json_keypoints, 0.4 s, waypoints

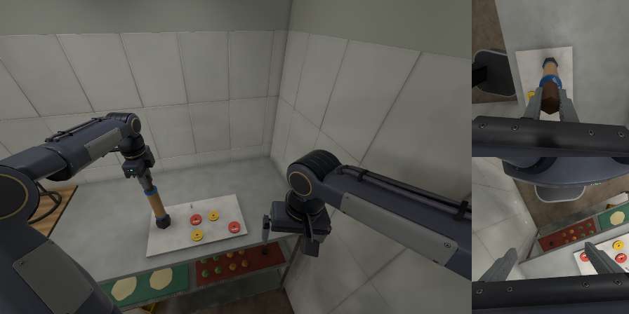R 295 -106 1122, 0 0 -100, 0 100 0, 110. L 486 352 1092, 0 0 -100, 99 14 0, 24. Base. Camera 58 8 1560, 78 6 -62, 8 -100 0
{"right": {"points": [295.4, -106.1, 1241.5, 295.2, -171.2, 1121.6, 295.3, -41.2, 1121.5]}, "left": {"points": [486.2, 351.8, 1212.1, 508.2, 355.1, 1092.2, 464.6, 349.0, 1092.1]}, "base": [0.0, 0.0, 0.000]}

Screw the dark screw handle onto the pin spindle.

{"right": {"points": [295.4, -106.4, 1241.3, 295.3, -171.6, 1121.4, 295.3, -41.6, 1121.2]}, "left": {"points": [485.6, 352.1, 1212.1, 492.9, 345.3, 1092.1, 478.4, 359.2, 1092.1]}, "base": [0.2, 0.0, 0.000]}
